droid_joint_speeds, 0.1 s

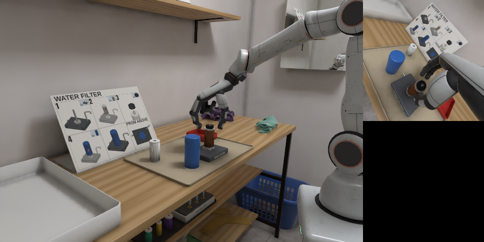R joints 36 1 112 22 54 -82, 538 -214 959, -2 0 -100, 98 19 -2, 65, tips 21 24 176, 33 109 178, 9 110 177, -14 57 94, -30 55 85. Torso joints 406. Base. Camera 282 806 1240, 34 -91 -25, -93 -35 2

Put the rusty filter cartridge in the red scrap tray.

[0.00, 0.07, 0.14, 0.20, -0.20, -0.13, 0.56, -0.002, 0.035, -0.002, 0.000, 0.000, 0.000, 0.000, 0.000, 0.000, 0.000, 0.000, 0.000, 0.000, 0.000, 0.000, 0.000, 0.000, 0.000, 0.00]
